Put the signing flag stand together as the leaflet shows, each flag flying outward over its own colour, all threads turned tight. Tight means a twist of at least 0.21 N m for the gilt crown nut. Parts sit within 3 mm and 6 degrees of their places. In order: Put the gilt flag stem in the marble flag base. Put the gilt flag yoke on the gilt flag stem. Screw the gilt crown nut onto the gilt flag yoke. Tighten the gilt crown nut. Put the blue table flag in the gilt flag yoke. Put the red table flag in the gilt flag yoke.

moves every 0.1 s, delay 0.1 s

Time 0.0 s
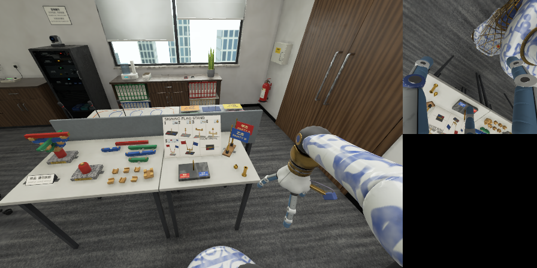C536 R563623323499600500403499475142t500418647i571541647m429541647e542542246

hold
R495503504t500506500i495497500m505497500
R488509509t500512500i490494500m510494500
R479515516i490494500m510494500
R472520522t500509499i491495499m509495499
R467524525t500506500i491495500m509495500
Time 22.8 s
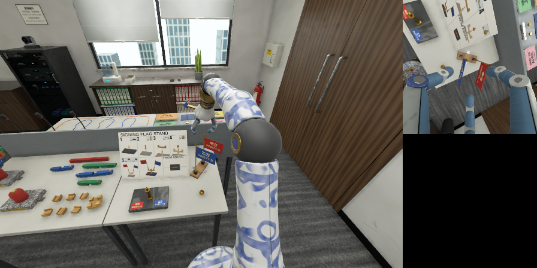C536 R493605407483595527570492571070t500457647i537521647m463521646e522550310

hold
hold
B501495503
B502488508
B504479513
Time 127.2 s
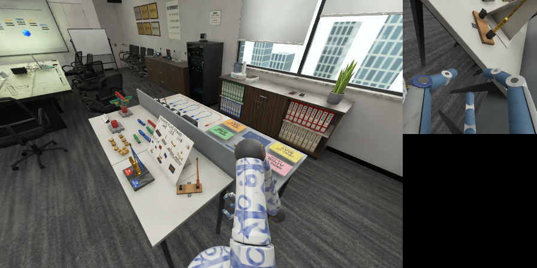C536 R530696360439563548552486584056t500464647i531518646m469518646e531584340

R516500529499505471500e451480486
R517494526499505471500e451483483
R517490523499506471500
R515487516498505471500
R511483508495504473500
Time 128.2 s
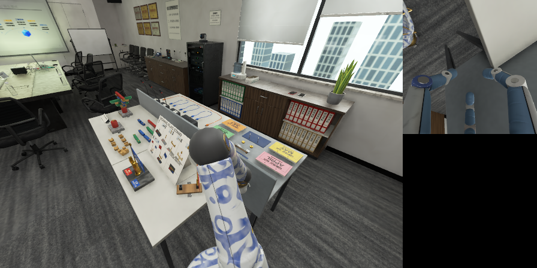C536 R541682372509594533534465588056t500464647i531518646m469518646e499558316

R485459479492493511500
R479471478491492517500
R471488481490492522500
R466501488490492525500
R463509495491492527500
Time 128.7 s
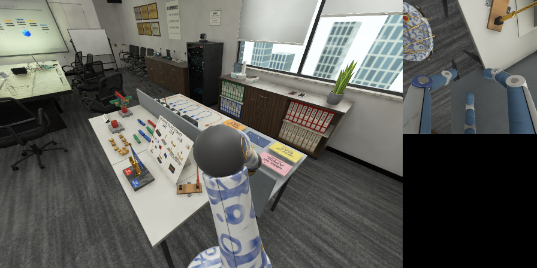C536 R529664363482596522528484595056t500464647i531518646m469518646e503548302

R464513501494494528500
R467515507497497529500
R470515512500499530500
R475514518503501530500
R480512523507504529500
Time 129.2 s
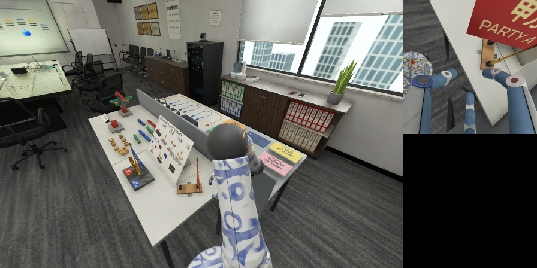C536 R509670365436576512523504597056t500464647i531518646m469518646e510560321

R487510526510508527500
R492510528512510524500
R495511530513511521500
R495511526511510516500
R492509515506506508500
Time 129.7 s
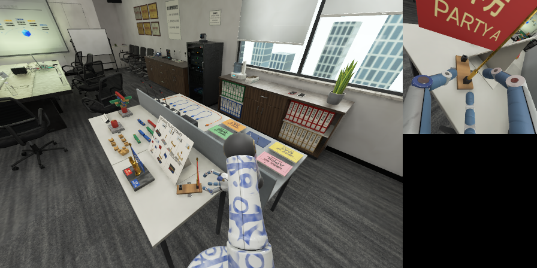C536 R502675381413536534535498594056t500464647i531518646m469518646e524579338

R491507507
R493504503
R496502501
hold
hold
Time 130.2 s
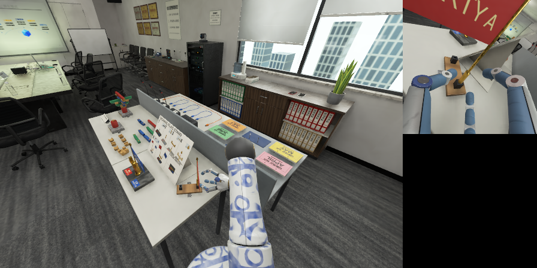C536 R498678386413528540540496591056t500464647i531518646m469518646e525585341

hold
R499503501500500501500t500505500i496498500m504498500
R496506502499500502500
R493508504499501502500t500505500m504498500
R490508505t500505500i496498500m504497500
